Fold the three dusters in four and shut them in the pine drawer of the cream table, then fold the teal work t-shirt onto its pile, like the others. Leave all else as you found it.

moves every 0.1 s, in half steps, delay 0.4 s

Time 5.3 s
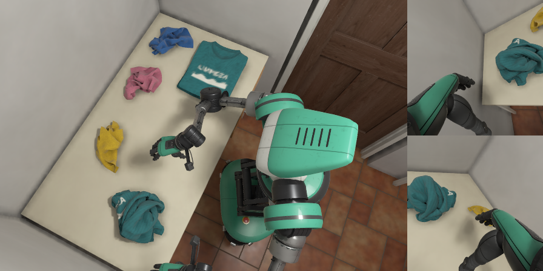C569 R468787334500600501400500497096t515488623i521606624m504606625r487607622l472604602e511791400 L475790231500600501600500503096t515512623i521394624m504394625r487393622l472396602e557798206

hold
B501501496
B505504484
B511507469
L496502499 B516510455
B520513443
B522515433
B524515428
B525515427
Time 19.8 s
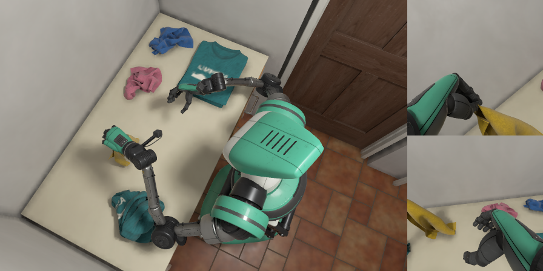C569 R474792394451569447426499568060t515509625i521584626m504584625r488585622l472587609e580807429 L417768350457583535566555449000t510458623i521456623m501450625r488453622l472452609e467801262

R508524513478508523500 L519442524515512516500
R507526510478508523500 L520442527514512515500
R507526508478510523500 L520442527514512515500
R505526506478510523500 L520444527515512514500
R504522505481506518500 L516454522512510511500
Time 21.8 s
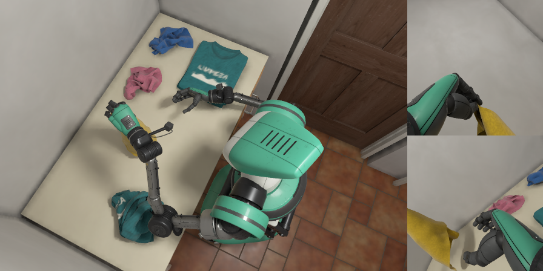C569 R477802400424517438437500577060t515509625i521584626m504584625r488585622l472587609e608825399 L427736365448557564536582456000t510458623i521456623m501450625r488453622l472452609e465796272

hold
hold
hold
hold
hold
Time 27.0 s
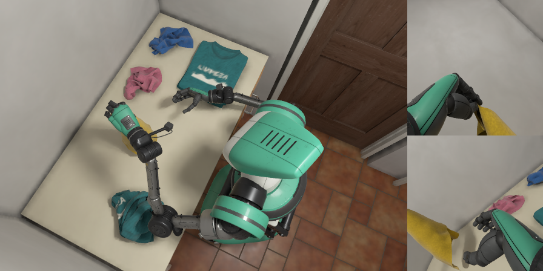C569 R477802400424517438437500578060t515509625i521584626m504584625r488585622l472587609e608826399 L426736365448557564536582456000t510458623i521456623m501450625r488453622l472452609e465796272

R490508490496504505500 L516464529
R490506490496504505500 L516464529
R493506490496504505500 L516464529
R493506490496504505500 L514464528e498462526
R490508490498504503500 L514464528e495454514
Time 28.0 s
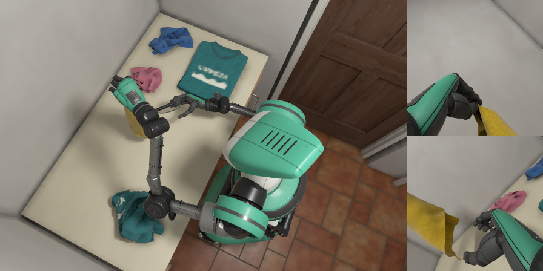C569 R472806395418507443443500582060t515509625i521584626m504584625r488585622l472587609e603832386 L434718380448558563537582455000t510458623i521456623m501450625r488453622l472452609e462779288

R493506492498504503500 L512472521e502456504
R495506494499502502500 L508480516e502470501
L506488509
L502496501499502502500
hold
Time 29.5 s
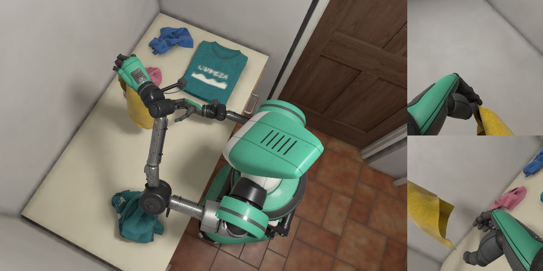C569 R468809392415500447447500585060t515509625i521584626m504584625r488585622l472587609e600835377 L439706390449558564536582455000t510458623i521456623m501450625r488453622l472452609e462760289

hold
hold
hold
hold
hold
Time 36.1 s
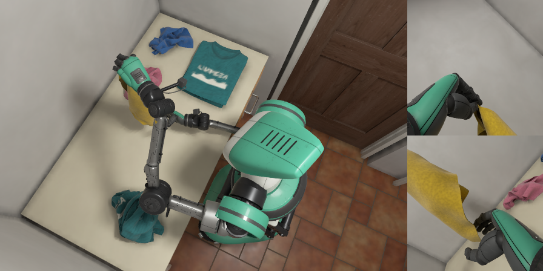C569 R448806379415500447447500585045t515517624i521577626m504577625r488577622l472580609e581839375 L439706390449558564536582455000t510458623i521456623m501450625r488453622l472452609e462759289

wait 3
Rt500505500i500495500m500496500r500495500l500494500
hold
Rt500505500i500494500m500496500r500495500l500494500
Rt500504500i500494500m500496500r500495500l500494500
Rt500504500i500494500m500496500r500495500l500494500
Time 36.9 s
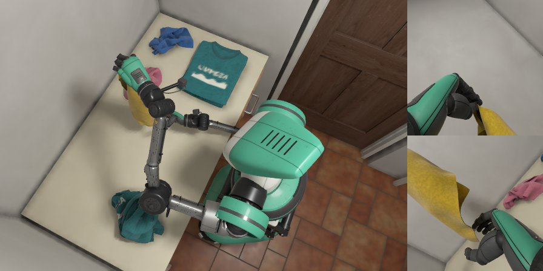C569 R448807379415500447447500585045t515517624i521577626m504577625r488577622l472579609e580839374 L439706390449558564536582455000t510458623i521456623m501450625r488453622l472452609e462760289

Rt500504500i500494500m500496500r500495500l500494500
Rt500504500i500494500m500496500r500495500l501495500
Rt500505500i500494500m500496500r500495500l501495500
Rt500505500i500494500m500496501r500495500l500495500
Rt500505500i500494500m500496501r500495500l500496500
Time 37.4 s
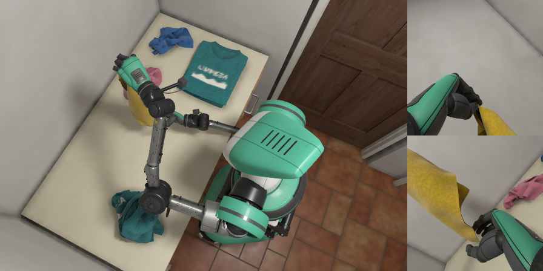C569 R448807379415500447447500585029t515524625i521567626m504570625r488568622l472569609e580839374 L439706390449558564536582455000t510458623i521456623m501450625r488453622l472452609e462760289

Rt500505500i500494500m500495500r500495500l500496500
Rt500505500i500493500m500494500r500495500l500496500
Rt500505500i500494500m500494500r500494500l500496500
Rt500505500m500494500r500494500l500496500
Rt500505500i500495499m500494500r500494500l500496500
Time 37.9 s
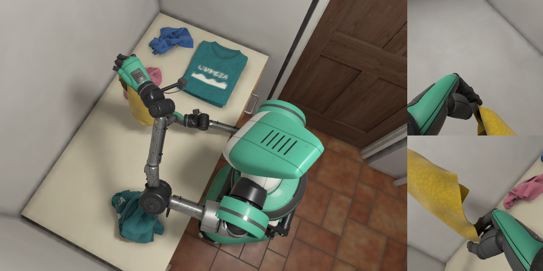C569 R448807379415500447447500585014t515531625i521557626m504563626r488560622l472561609e580839374 L439706390449558564536582455000t510458623i521456623m501450625r488453622l472452609e462760289

Rt500506500i500496499m500494500r500494500l500495500
Rt500506500m500494500r500495500l500495500
Rt500508499m500494499l500495500
Rt500509497i499495498m500498498
Rt502523491i498487495m500494497
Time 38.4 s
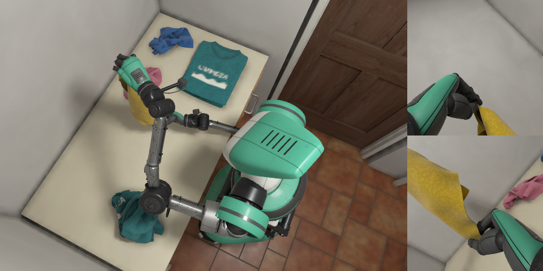C569 R448807379415500447447500585000t515538625i521550626m504554626r488551622l472554609e580839374 L439706390449558564536582455000t510458623i521456623m501450625r488453622l472452609e462760289

Rt504536482i497480491m501491495
Rt506541477i498478488m501490494
Ri498478489
Rt506538479
hold
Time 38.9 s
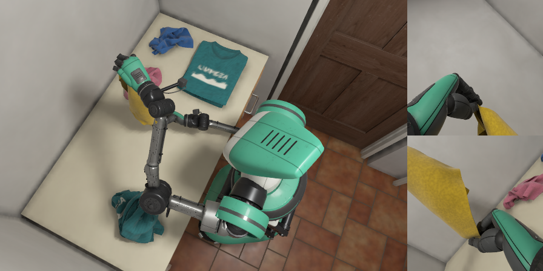C569 R448807379415500447447500585000t514540625i520549625m504549625r488547622l472549609e580839374 L439706390449558564536582455000t510458623i521456623m501450625r488453622l472452609e462760289

hold
hold
hold
hold
hold
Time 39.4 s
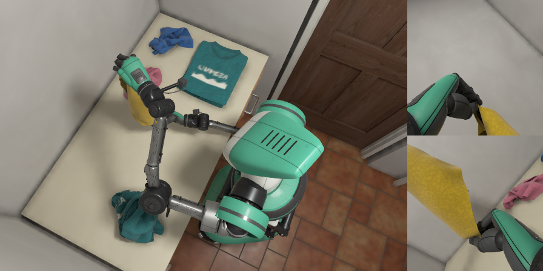C569 R448807379415500447447500585000t514542625i521549625m503548625r488547622l472548609e580839374 L439706390449558564536582455000t510458623i521456623m501450625r488453622l472452609e462760289

hold
hold
R506490512505498496500e502496537 L492504484501500498500
R511478526510494493500 L484512465500502497500
R514464541518492486500 L472520447501504496500
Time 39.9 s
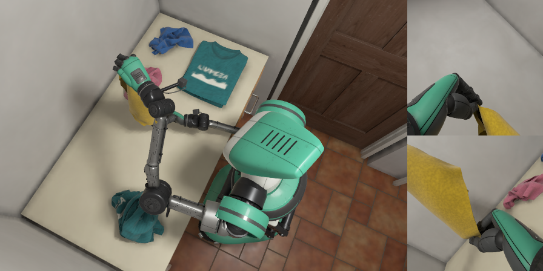C569 R448807379415500447447500585000t514542625i521549625m503548625r488547622l472548609e580839374 L439706390449558564536582455000t510458623i521456623m501450625r488453622l472452609e462760289

R517456550523490482500 L466522435502506494500
R519452554527490480500 L464526428500506493500
R519450554527490480500 L465528429499506494500
R517450550527488480500 L467530433499508494500
R515450546527488480500 L468532439498508493500
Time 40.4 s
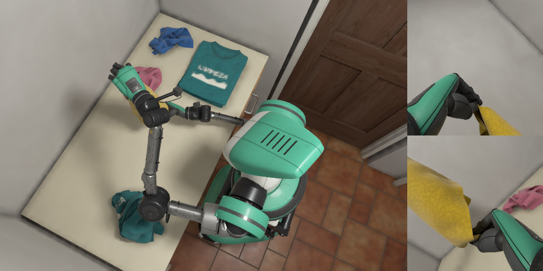C569 R450802385418511445444496583000t514542625i521550625m503548625r488547622l472548609e580837387 L435709381451558565537581455000t510458623i521456623m501450625r488453622l472452609e460763284

R513452542527488480500 L472532444499506492500
R511450538526488482500 L474532448500506493500
R508450533526490482500 L476534455500506493500
R506450529529490482500 L479534462500506493500
R505450524531492486500 L484536468499506492500e509518462
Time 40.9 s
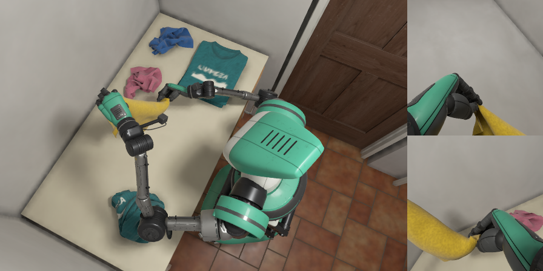C569 R455790398428540443435488575000t514542624i521550625m503548624r488547622l472548609e579821416 L426717364459561567539579452000t510458623i521456623m501450625r488453622l472452609e459773268

R503450520530494490500 L486536472497504490500
R502450514532496494500 L489538474498502489500
R500452513534496498500 L490538477498500489500m504512494
R499452512536496499500t506537479 L490540477497500488500
R500452510536496499500 L491540478497502488500
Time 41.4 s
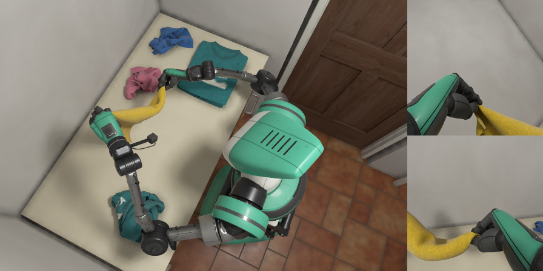C569 R458778407440563451426480565000t514542624i521550625m503548624r488547622l472548609e573804431 L421727353466564569542576450000t510458623i521456623m501449626r488453622l472452609e461780256

R500452510534498501500 L493542480497500488500
R500452510534498501500 L494544481497500488500
R498452509534498498500 L493544482497500488500
R498452506534496498500 L495546484500500487500
R496452505534496501500 L496548485500500487500t511471484
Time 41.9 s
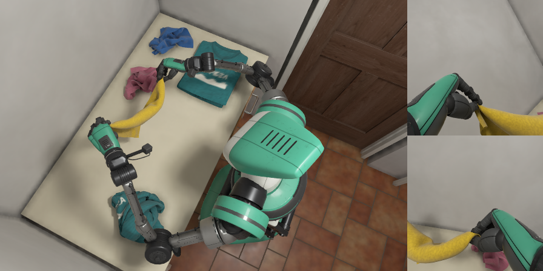C569 R458765411443577471424464553000t514543624i521550625m503548624r488547622l472548609e566794435 L418738347474568568549570449000t510456622i521457623m508446628r488453622l472452609e463784249

R496452505534498501500 L498546486497500488500t511474486
R496452502534498501500 L500548490497500488500i499508495
R496454502533498500500 L500548493497500488500
R497462500528498499500 L501542496497500490500
R497472500520498500500 L502530497498500493500i499509495
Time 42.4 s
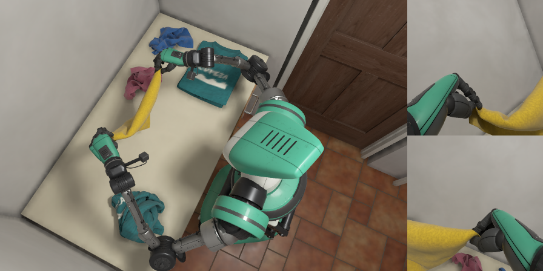C569 R458754413444583493422451539000t514543624i521550625m503548624r488547622l472548609e560785436 L417749343481571568556564448000t508450620i520463620m510444629r488453622l472452609e467790243

R499486502510498500500
hold
L500498500
L500500500
hold
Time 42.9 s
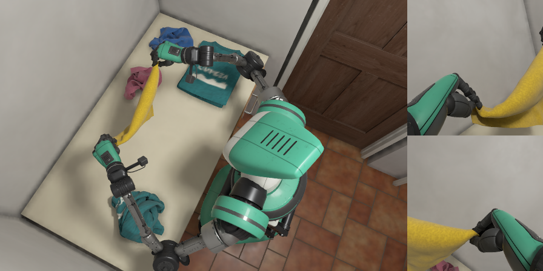C569 R456743415445582515421443523000t514543624i521550625m503548624r488547622l472548609e554778436 L418761341488574566562557447000t508450620i520463620m510443629r488453622l472452609e470793240

hold
hold
hold
hold
Lt511476486l500499500
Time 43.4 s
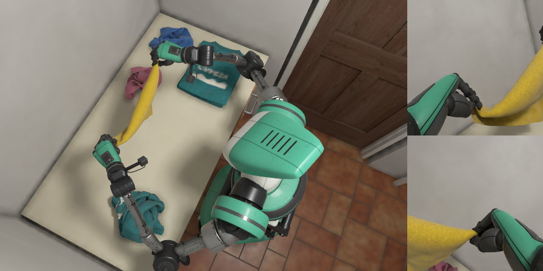C569 R457743415445582515421443523000t514543624i521550625m503548624r488547622l472548609e554777436 L418761341488575566562557446000t508450620i520463620m510443629r488453622l472452609e470793240

Lt510487493i500498500m494512493r499494500l499495501
Lt508509502i501482505m495499497r500487500l499486501
Lt506524505i502471505m497489498r499480500l500479500
Lt508528506i501474504m499487498r501487500l501486500
Lt510529504i501475502m499491497r501491500l501493499
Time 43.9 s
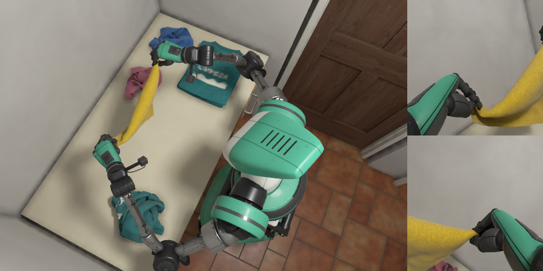C569 R457743415445582515421443523000t514543624i521550625m503548624r488547622l472548609e554777436 L418761341488575566562557446000t507450620i520463620m510443629r487453622l472451609e470793240

Lt504510501i500490501m499497499r501495500l501496499
Lt500501500i500497501
Lt499496500i500502500m500501500
Lt499497500m500501500
hold
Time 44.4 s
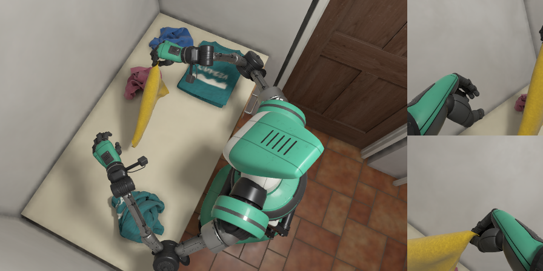C569 R457743415445582515421443523000t514543624i521550625m503548624r488547622l472548609e554777436 L418761341488575566562557446034t516479624i521430625m504430625r488432622l472431609e470793240

hold
hold
R500492497503500500500e500490503 L503502492505498494500t500505500i500495500m500495500r500495500l500495500
R500482497506502502500 L504508485507496488500t500511500i500489500m500489500r500490500l500489500
R498472496506502505500 L505514476510494480500t500514500i500486500m500486500r500488500l501489500
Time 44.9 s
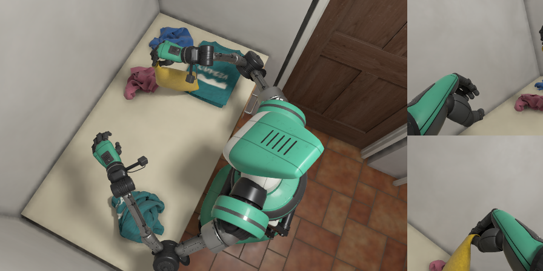C569 R457743415445582515421443523000t514543624i521550625m503548624r488547622l472548609e554777436 L418761341488575566562557446030t515476625i521431625m504431625r488430622l472428609e470793240

R496466495508500506500 L507516470514490475500r500491500
R496464492509500504500 L510520470513490472500l500497500e528508463
R494464491509502504500 L513522472513490472500l499497500
R494466491509502504500 L515524476513490472500
R493470490509502504500 L514528478514490471500
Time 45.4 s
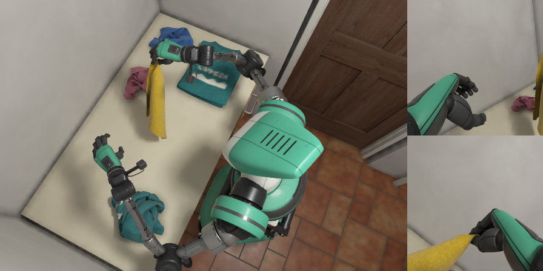C569 R456739414443580518422441521000t514543624i521550625m503548624r488547622l472548609e553775436 L419763338494571570570553452055t515488625i521418625m504418625r488419622l473417609e472795237

R493470490511502506500 L514528481513490472500
R494472488511502506500 L518528483513490472500
R494474488509500504500 L519528484515488474500
R492474487506500505500 L521530486518486476500
R492476484505500504500 L523534490520486480500
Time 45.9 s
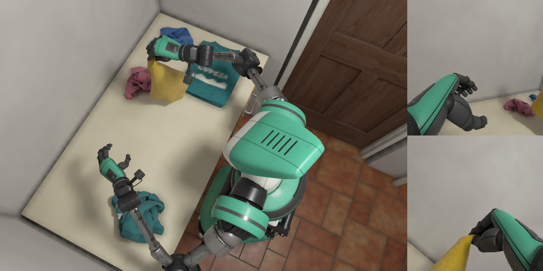C569 R454730412441576526425436517000t514543624i521550625m503548624r488547622l472548609e548770435 L422769331504562578586538466060t515491625i521416625m504416625r488416622l472413609e480798228

R492478484505498504500 L525536494520484483500
R490478483505498504500 L526536495522482484500
R489478482 L528538499522482484500
R488480479503498502500 L529540502522484484500
R487482478505498504500 L530540503522484484500
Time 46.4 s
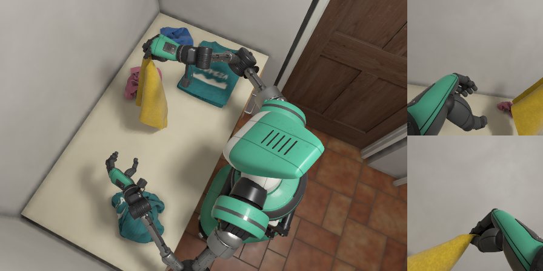C569 R452724409438572531428432513000t514543624i521550625m503548624r488547622l472548609e543767432 L428777328506547588596523482060t515491625i521416625m504416625r488416622l472413609e490804222

R488482476505498504500 L532544507522482484500
R488484476503498502500 L531542508522482484500
R490488480503498502500 L527534508520486487500
R492490484 L522526507514490491500
R496494492502500501500 L512514504
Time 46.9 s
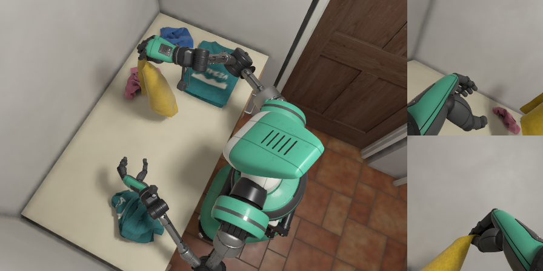C569 R449718404436569532429430509000t514543624i521550625m503548624r488547622l472548609e539763430 L435787328497528596600510501060t515491625i521416625m504416625r488416622l472413609e506819225

L503504502
hold
hold
R500500500
hold
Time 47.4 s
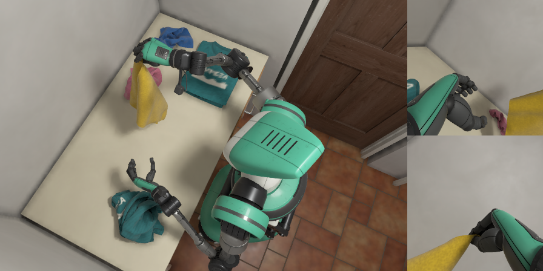C569 R447716400435568533430429507000t514543624i521550625m503548624r488547622l472548609e535761427 L440794330489517598599500511060t515491625i521416625m504416625r488416622l472413609e523830234

hold
hold
hold
hold
hold
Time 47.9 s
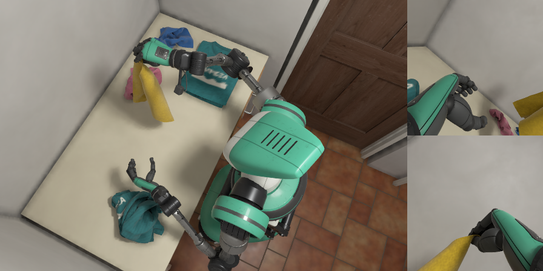C569 R446716400435568533430429507000t514543624i521550625m503548624r488547622l472548609e535761427 L440794330489517598599500511060t515491625i521416625m504416625r488416622l472413609e522830234

hold
hold
hold
hold
hold
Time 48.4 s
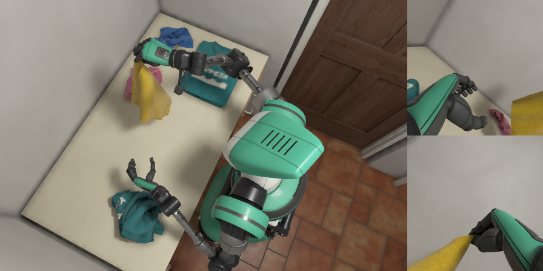C569 R446716400435568533430429507000t514543624i521550625m503548624r488547622l472548609e535761427 L440794330489517598599500511060t515491625i521416625m504416625r488416622l472413609e522830234

hold
hold
hold
hold
hold
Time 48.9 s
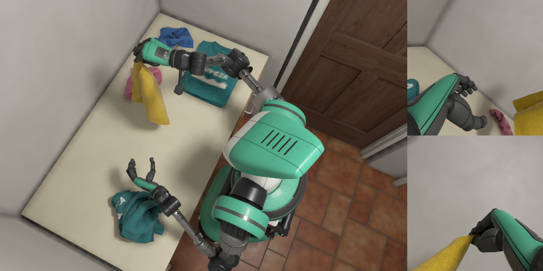C569 R446716400435568533430429507000t514543624i521550625m503548624r488547622l472548609e535761427 L440794330489517598599500511060t515491625i521416625m504416625r488416622l472413609e522830234

hold
hold
hold
hold
hold
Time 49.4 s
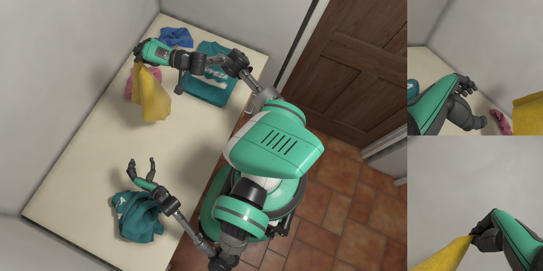C569 R446716400435568533430429507000t514543624i521550625m503548624r488547622l472548609e535761427 L440794330489517598599500511060t515491625i521416625m504416625r488416622l472413609e522830234

hold
hold
hold
hold
hold
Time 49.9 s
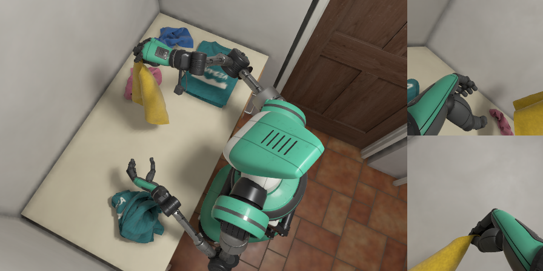C569 R446716400435568533430429507000t514543624i521550625m503548624r488547622l472548609e535761427 L440794330489517598599500511060t515491625i521416625m504416625r488416622l472413609e522830234

hold
hold
hold
hold
hold
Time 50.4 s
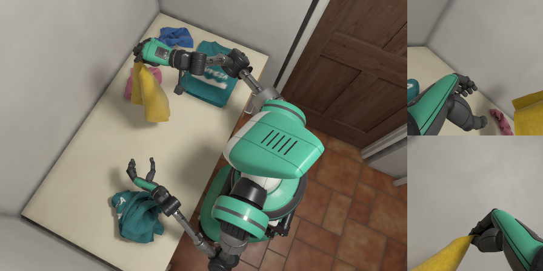C569 R446716400435568533430429507000t514543624i521550625m503548624r488547622l472548609e535761427 L440794330489517598599500511060t515491625i521416625m504416625r488416622l472413609e522830234

hold
hold
hold
hold
hold
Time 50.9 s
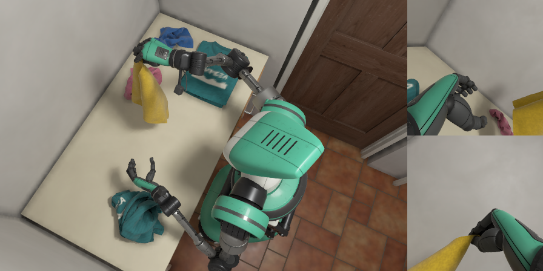C569 R446716400435568533430429507000t514543624i521550625m503548624r488547622l472548609e535761427 L440794330489517598599500511060t515491625i521416625m504416625r488416622l472413609e522830234

hold
hold
hold
hold
hold
